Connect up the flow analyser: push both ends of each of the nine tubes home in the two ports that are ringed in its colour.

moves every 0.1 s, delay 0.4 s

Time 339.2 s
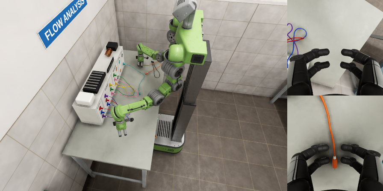C551 R492821625500600500490500401027t518479631i518521631m482521630r482479630e544744570 L463773390500600501523501403026t518521631i518479630m482479631r482521631e524729433

Ri500495500m500495500r500505500
R501500500t500503500i500495500m500495500r500505500
Ri500495500m500495500r500505500
Rt500503500i500495500m500495500r500505500
Rt500504500i500495500m500498500r500502500
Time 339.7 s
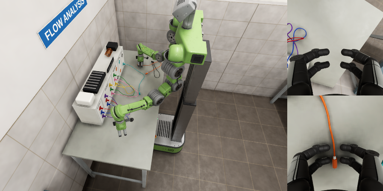C551 R492821625500600500490500401019t518483631i518517631m482517630r482483630e544744570 L463773390500600500523500403026t518521631i518479630m482479631r482521631e524729433

Rt500504500i500495500m500501500r500499500
Rt500504500i500495500
Rt500504500i500495500
Rt500504500i500495500
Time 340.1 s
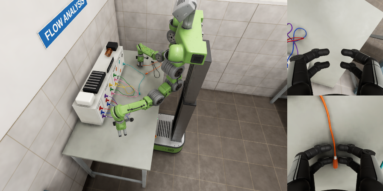C551 R492822625500600500490500401010t518486631i518512631m482513631r482487631e544744570 L463773390500600500523500403026t518521631i518479630m482479631r482521631e524729433

Rt500505500i500494500
Rt500505499i500494499m500499500
Rt500506495i500490493m500491495r500509495
Rt500517486i500475479m500475483r500525483
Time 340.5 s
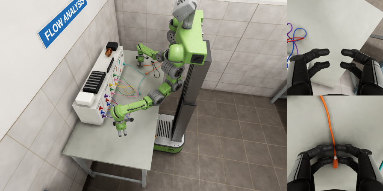C551 R492822625500600500490500401001t518491631i518507631m482514631r482486631e544744570 L463773390500600500523500403026t518521631i518479630m482479631r482521631e524729433

Rt500525475i500465461m500465468r500535468
Rt500527473i500463457m500464465r500536465
Ri500463458
Rt500526475i500464460r500536466
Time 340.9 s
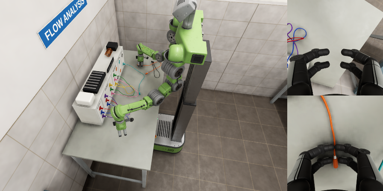C551 R492821625500600500490500401000t518492632i518506632m482512630r482487630e544744570 L463773390500600500523500403026t518521631i518479630m482479631r482521631e524729433

hold
hold
Ri500463460r500536466
hold
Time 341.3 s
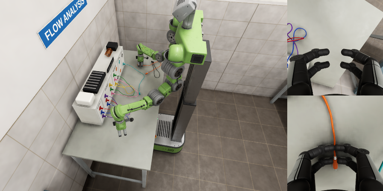C551 R492822625500600500490500401000t519494630i518505630m482511629r482489629e544744570 L463773390500600500523500403026t518521631i518479630m482479631r482521631e524729433

R501500501
Rt500526475i500463459
hold
hold
Rt499526475i500463459m500463465r500537465
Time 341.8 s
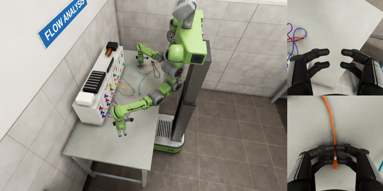C551 R492822625500600500490500401000t518494630i518505630m482511629r482489629e544744570 L463773390500600500523500403026t518521631i518479630m482479631r482521631e524729433

hold
hold
hold
Rm500463464
R501496500
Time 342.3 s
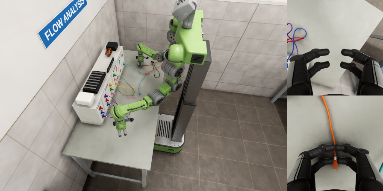C551 R492822625500600500490500401000t519495630i518504630m482511629r482489629e544744570 L463773390500600500523500403026t518521631i518479630m482479631r482521631e524729433

R501489500
R501477501500501500500
R500463502
R500452502500502500500
R500447503500502500500
R500446504499503500500
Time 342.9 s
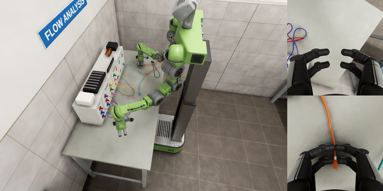C551 R492819625500600500490500401000t519494630i518504630m482511629r482489629e545743570 L463773390500600500523500403026t518521631i518479630m482479631r482521631e524729433

R499446506499503500500
R499446509500503499500e492474510
R499446512500503499500e491471512
R499447514502503502500
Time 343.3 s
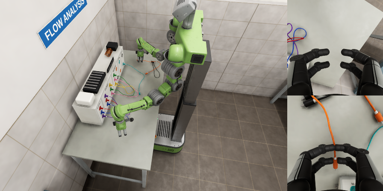C551 R492799626500600501487501401000t519495630i518504630m482511629r482489629e545738570 L463773390500600500523500403026t518521631i518479630m482479631r482521631e524729433

R499450515507502507500
R499452516513502512500
R499453517517503516500
R499453517519503517500
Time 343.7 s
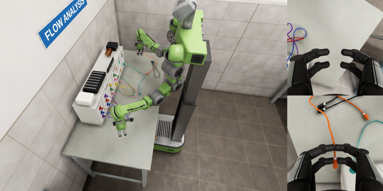C551 R491777630500600501483501402000t519495630i518504630m482511629r482489629e542728574 L463773390500600500523500403026t518521631i518479630m482479631r482521631e524729433

R499453517517503515500
R499452518515503513500
R499452517514503512500
R499451516513503511500
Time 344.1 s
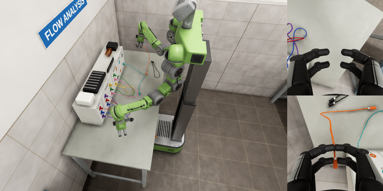C551 R489757638482596520477516404000t519495630i518504630m482511629r482489629e547729570 L463773390500600500523500403026t518521631i518479630m482479631r482521631e524729433

R501449514511503509500
R504447511510503508500e498487506
R506448507509502508500
R507448505509502508500
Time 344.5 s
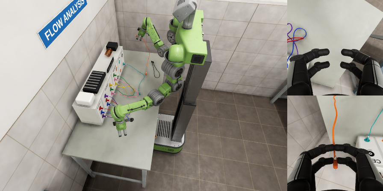C551 R488737645466584541469531410000t519495630i518504630m482511629r482489629e548729571 L463773390500600500523500403026t518521631i518479630m482479631r482521631e524729433

R508447504509503508500
R510448506509503507500e495489511
R512450509509503506500e494489516 Le500496500
R515452515508503504500
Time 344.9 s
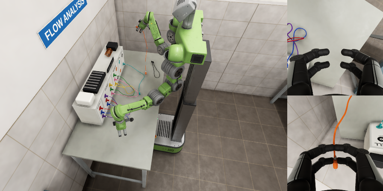C551 R489715650458573554462539416000t519495630i518504630m482511629r482489629e547724573 L463773390500600500523500403026t518521631i518479630m482479631r482521631e524729433

R519456522506504501500
R523461528504505499500e495475528
R525467532502505497500
R523474531501505496500
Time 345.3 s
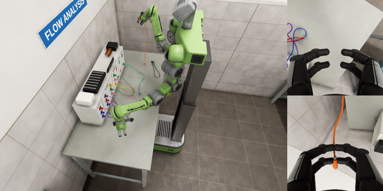C551 R493693653454561564454546424000t519494630i518504631m482511629r482489629e545718580 L463773390500600501523501403026t518521631i518479630m482479631r482521631e524728433

R517483523500504496500
R510491513
R505495505
hold
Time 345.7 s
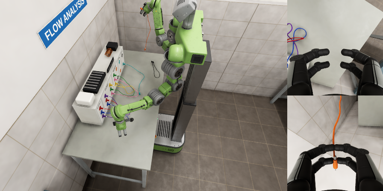C551 R502678665460560570451550429000t519494630i518504631m482511629r482489629e544707590 L463773390500600501523501403026t518521631i518479630m482479631r482521631e524728433

hold
hold
hold
Rt499527474
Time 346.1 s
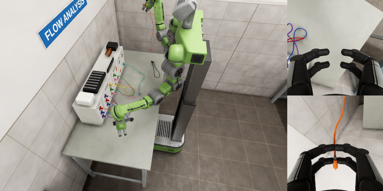C551 R505675671463561570450551430000t519494630i518504631m482511629r482489629e544704593 L463773390500600500523500403026t518521631i518479630m482479631r482521631e524728433

hold
hold
Ri500462457
hold
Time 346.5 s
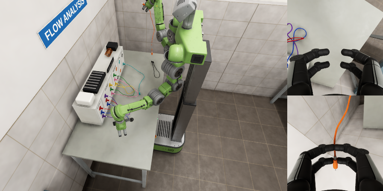C551 R505675671463561570450551430000t519494630i518504631m482511629r482489629e544704593 L463773390500600500523500403026t518521631i518479630m482479631r482521631e524728433

hold
hold
hold
hold
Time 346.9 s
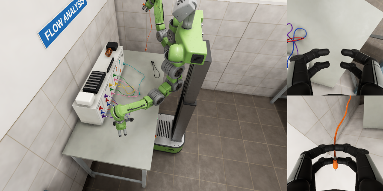C551 R505675671463561570450551430000t518494631i518505631m482511629r482489629e544704593 L463773390500600500523500403026t518521631i518479630m482479631r482521631e524728433

hold
hold
hold
hold
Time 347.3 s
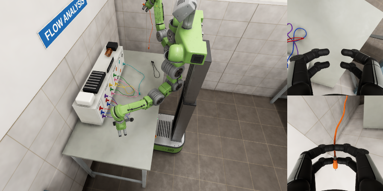C551 R505675671463561571450551430000t518494631i518505631m482511629r482489629e544704593 L463773390500600500523500403026t518521631i518479630m482479631r482521631e524728433

hold
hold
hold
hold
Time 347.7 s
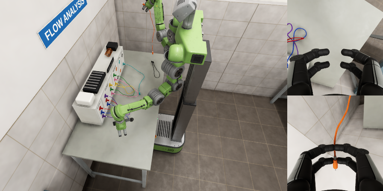C551 R505675671463561571450551430000t518494631i518505631m482511629r482489629e544704593 L463773390500600500523500403026t518521631i518479630m482479631r482521631e524728433

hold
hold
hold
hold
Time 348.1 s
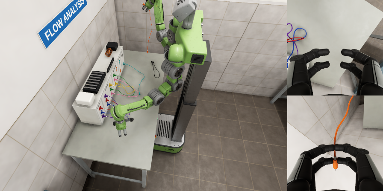C551 R505675671463561570450551430000t518494630i518505631m482511629r482489629e544704593 L463773390500600500523500403026t518521631i518479630m482479631r482521631e524728433

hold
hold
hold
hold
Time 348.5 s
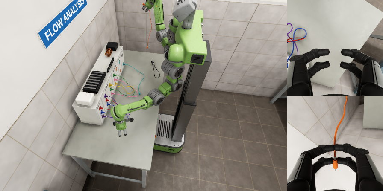C551 R505675671463561570450551430000t518494630i518505631m482511629r482489629e544704593 L463773390500600500523500403026t518521631i518479630m482479631r482521631e524728433

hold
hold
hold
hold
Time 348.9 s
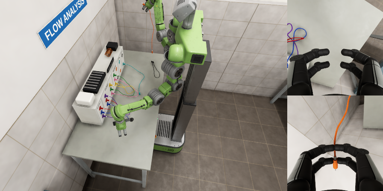C551 R505675671463561571450551430000t518494630i518505631m482511629r482489629e544704593 L463773390500600500523500403026t518521631i518479630m482479631r482521631e524728433

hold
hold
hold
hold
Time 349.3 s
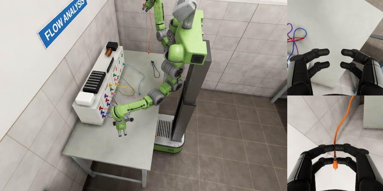C551 R505675671463561570450551430000t518494630i518505631m482511629r482489629e544704593 L463773390500600500523500403026t518521631i518479630m482479631r482521631e524728433

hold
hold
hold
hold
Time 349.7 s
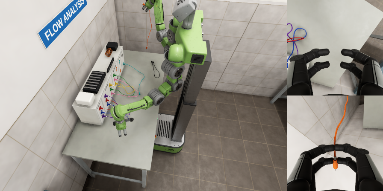C551 R505675671463561570450551430000t518494630i518505631m482511629r482489629e544704593 L463773390500600500523500403026t518521631i518479630m482479631r482521631e524728433

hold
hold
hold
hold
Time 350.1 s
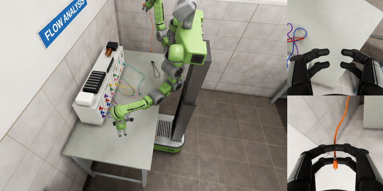C551 R505675671463561570450551430000t518494630i518505631m482511629r482489629e544704593 L463773390500600500523500403026t518521631i518479630m482479631r482521631e524728433

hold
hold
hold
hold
